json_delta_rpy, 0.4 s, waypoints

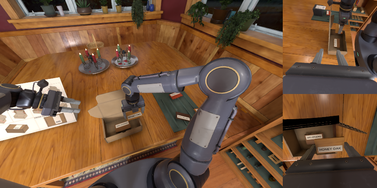R 392 -84 894, 1 0 -100, 5 -100 0, 95. L 442 185 1004, 5 -77 -64, -100 -7 0, 44. Base. Head -17 46. Camera 49 -23 1420, 66 -20 -72, -29 -96 0

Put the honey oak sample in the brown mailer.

{"right": {"position": {"x": -3.9, "y": 78.7, "z": -49.6}, "rotation": {"roll": 0.2, "pitch": 0.0, "yaw": 0.8}, "grip": 0.77}, "left": {"position": {"x": -0.1, "y": 0.6, "z": 0.0}}, "base": {"forward": 0.0, "left": 0.1, "turn_left": 0.0}, "head": {"pan": 0.2, "tilt": 0.0}}
